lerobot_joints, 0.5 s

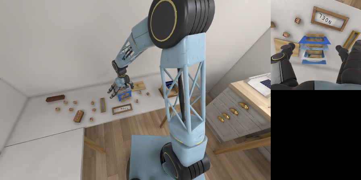R joints -22 27 14 113 -9 41 -77, 558 323 145, 0 0 -100, -48 88 0, 141, tips 0 -83 176, 30 123 159, 0 81 178, -30 125 157. Torso joints 559. Camera 16 206 825, 63 2 -78, 3 -100 0
{"j1.pos": -21.9, "j2.pos": 27.3, "j3.pos": 13.6, "j4.pos": 113.0, "j5.pos": -9.4, "j6.pos": 41.0, "j7.pos": -77.3, "grip.pos": 92, "thumb_x.pos": 0.0, "thumb_y.pos": -83.5, "thumb_z.pos": 175.5, "index_x.pos": 30.3, "index_y.pos": 123.1, "index_z.pos": 158.5, "middle_x.pos": 0.0, "middle_y.pos": 80.7, "middle_z.pos": 178.3, "ring_x.pos": -30.3, "ring_y.pos": 125.0, "ring_z.pos": 156.7, "t1.pos": 559.0}

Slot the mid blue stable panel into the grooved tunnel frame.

{"j1.pos": -21.9, "j2.pos": 28.1, "j3.pos": 13.4, "j4.pos": 113.2, "j5.pos": -9.7, "j6.pos": 40.0, "j7.pos": -77.1, "grip.pos": 91, "thumb_x.pos": 0.0, "thumb_y.pos": -82.3, "thumb_z.pos": 176.1, "index_x.pos": 30.3, "index_y.pos": 125.0, "index_z.pos": 156.6, "middle_x.pos": 0.0, "middle_y.pos": 79.7, "middle_z.pos": 178.3, "ring_x.pos": -30.3, "ring_y.pos": 125.3, "ring_z.pos": 156.9, "t1.pos": 559.0}
